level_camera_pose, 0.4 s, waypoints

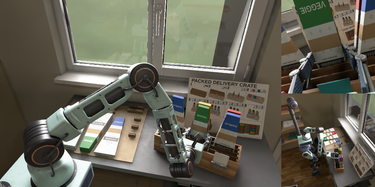R 263 698 711, 44 26 86, 89 0 -46, 75. Base. Camera 846, 0 55 84, 100 1 0
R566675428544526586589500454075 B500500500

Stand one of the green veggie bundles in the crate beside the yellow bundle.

R565675428544526586589500454096
